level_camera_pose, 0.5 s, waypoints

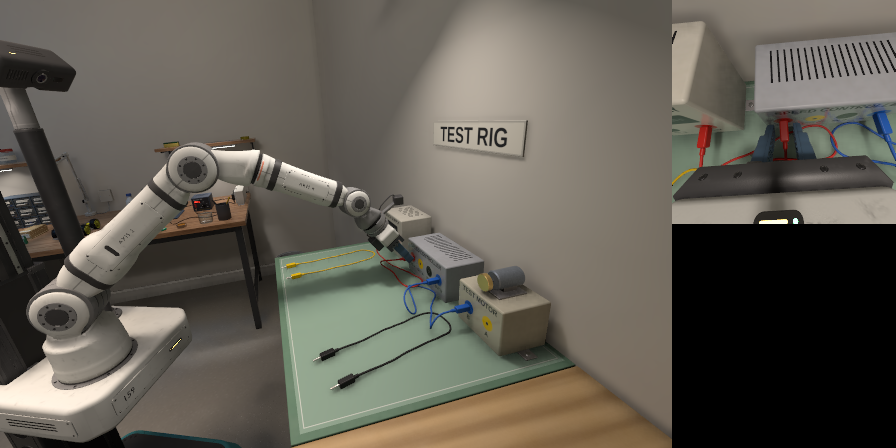R 161 386 788, 61 78 13, 22 -1 -98, 25. Camera 442, -3 33 94, 100 9 0
R540596447561578513522499402025

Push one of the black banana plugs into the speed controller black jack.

R539594447561578513522499402028
